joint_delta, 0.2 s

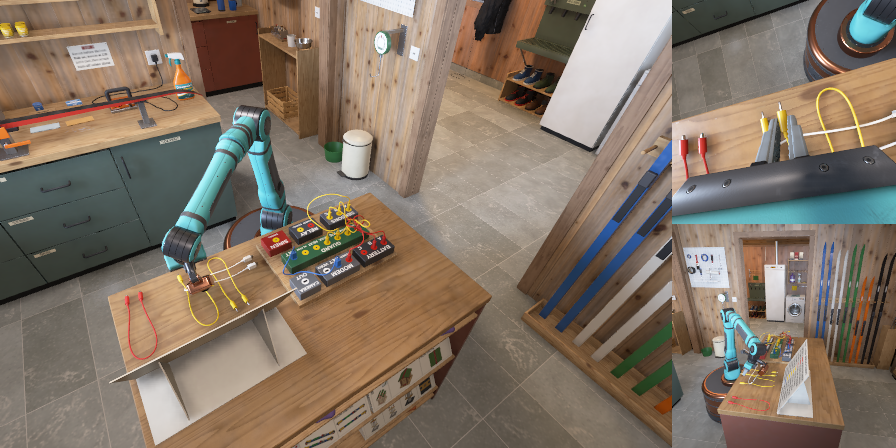R joints 25 10 95 -19 97 -42, 580 -325 64, -46 -15 -87, -31 95 0, 12. Base. Camera 1442 -65 979, -71 20 -67, 23 97 4

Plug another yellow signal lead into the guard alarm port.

R519478497530490497488 B500500500
